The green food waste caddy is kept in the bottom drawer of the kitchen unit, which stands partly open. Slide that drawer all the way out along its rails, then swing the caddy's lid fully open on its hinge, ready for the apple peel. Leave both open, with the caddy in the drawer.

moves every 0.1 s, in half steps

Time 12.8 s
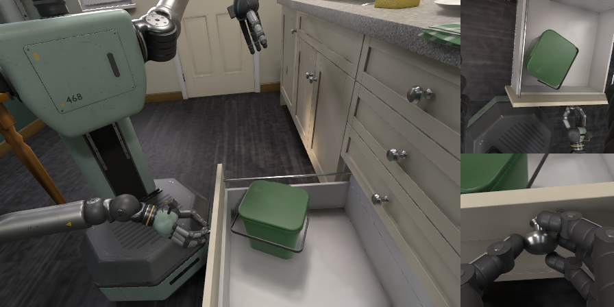C534 R470646365587550499499500400028t500479644i523509643m500525647r477514645e337600336 L525535452533590471501469405126t500576645i523426647m500426647r477426647e458491530

hold
hold
R493498497t500510496m500490497r500497499 L502510488497506496500t500496500i500504500m500504500r500504500
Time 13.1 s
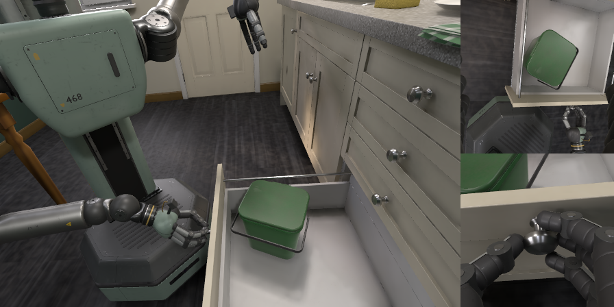C534 R470646365587550499499500400028t500479644i523509643m500525647r477514645e336600335 L525535452533590471501469405126t500576645i523426647m500426647r477426647e458491530

R498496498t500501500m500499500r500499500 L511522476495516495500t500493500i500507500m500507500r500507500
Rt500499500i500501500m500501500r500501500 L519538463491524491500t500490500i500510500m500510500r500510500
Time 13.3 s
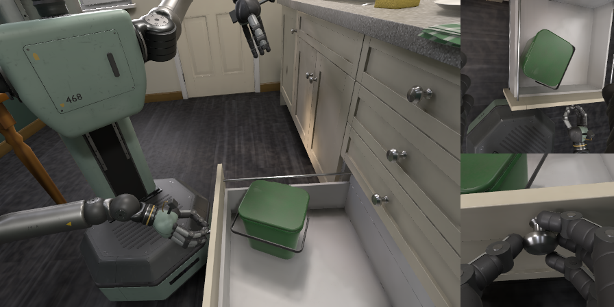C534 R470646365587550499499500400031t500478645i523509643m500526647r477514646e337600336 L527538449533588466493467406122t500571645i523431647m500431647r477431647e460494531

L523550452486528488500t500489500i500510500m500510500r500510500
Rt500500499i500502500m500501500r500502500 L524558444482530487500t500490500i500511500m500511500r500511500
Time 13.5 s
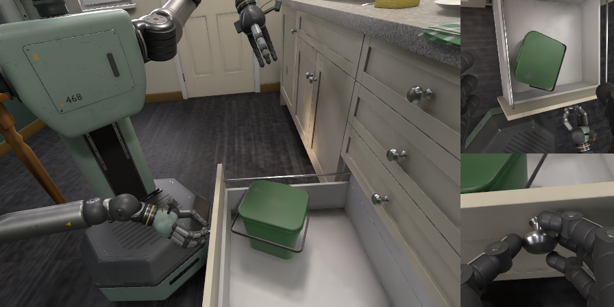C534 R469646365586550499499500400032t500477645i523510643m500527647r477515646e336600336 L529545443532584457481462410109t500565645i523438647m500438647r477438647e463499532

Rt500500499i500502500m500501500r500502500 L523562440480528487500t500492500i500511500m500511500r500511500
Rt500496500i500506501m500505500r500506500 L521568436476524485500t500494500i500511500m500511500r500511500
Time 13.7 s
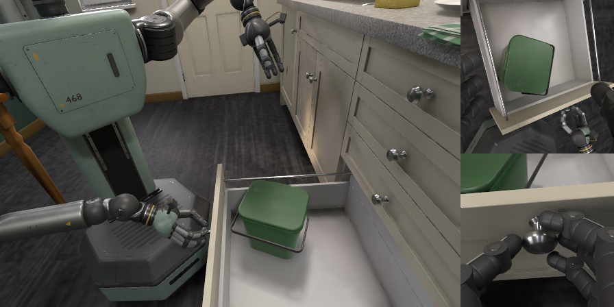C534 R469646365586550499499500400033t500476644i523511643m500527648r477516646e336600335 L532552436531579447469456416098t500560646i523444647m500444647r477444647e466506533

Rt500491500i500515502m500507499r500515500 L519574435474518486500t500495500i500511500m500511500r500511500
R498498500t500487500i500519503m500509499r500521500 L517580435472512486500t500494500i500511500m500511500r500511500
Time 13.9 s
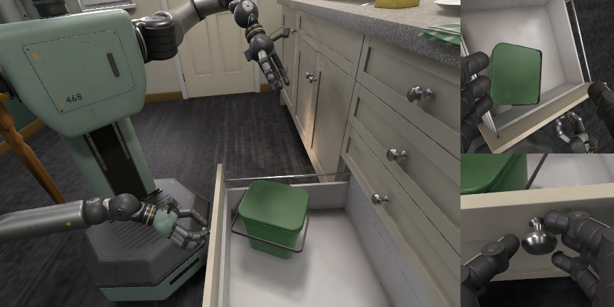C534 R470645365587550499499500400042t500472645i523518644m500532647r477524646e336600335 L535560428531572438462449423089t500558646i523451647m500451647r477451647e467511533

R494498501t500487500i500520502m500510499r500518500 L515584439470506486500t500493499i500511500m500511500r500511500
R484492498t500487500i500518502m500511500r500513501 L514590445470498488500t500491499i500511500m500512500r500512500
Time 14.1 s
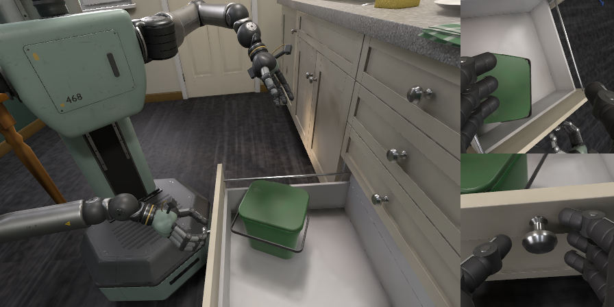C534 R469645365587550499499500400055t500465645i523530646m500537647r477535646e336600335 L537570421533562429458442430079t500554645i523457647m500457647r477457647e469515534

R473480498t500488500i500515501m500512500r500510501 L511592454474486492500t500490500i500512500m500512500r500512500e526542496
R466464501500498500500t500487500i500514501m500512500r500510501 L509600464479476495500t500490500i500511500m500511500r500511500e535544493
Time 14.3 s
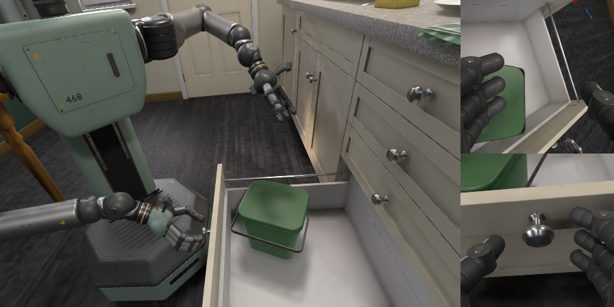C534 R466642365586550499499500400068t500458645i523539647m500544647r477541647e334599335 L538580416539555426461437433067t500549645i523464647m500464647r477464647e472520533

R467448507496496503500t500487500i500513500m500512500r500511500e482486490 L505602477486468498500t500490500i500505500m500505500r500505500e544538485
R476426516491488505500t500487500i500513500m500512500r500512500e489486477 L501600492494464501500t500490500i500505500m500504500r500504500
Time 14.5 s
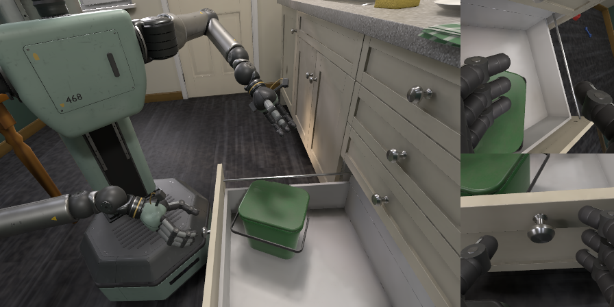C534 R462636366586552500501498400082t500451645i523547647m500551647r477547647e330597333 L539591414548552429469434432058t500543645i523467647m500468647r477468647e477524531

R489410524485480510500t500487500i500513500m500512500r500512500e508490471 L496598503501464504500t500490500e580512466
R510412529482476513500t500487500i500512500m500512500r500512500e540500472 L494592511507464507500t500490500e602494448
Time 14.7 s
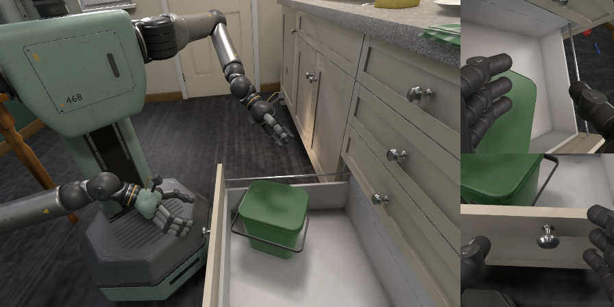C534 R462626369583555504510491401096t500444645i523554647m500558647r477554647e331596330 L539602414556553436480434428052t500538645i523469647m500469647r477469647e485526528

R531430534482474513500t500486500i500512500m500512500r500512500e571512475 L492588517511464508500t500492499i500505499m500506499r500506499e611500433
R556460538480474515500t500488500i500512499m500512499r500512499e605522482 L496590515511468506500t500499500i500501500m500501500r500501500e613518416
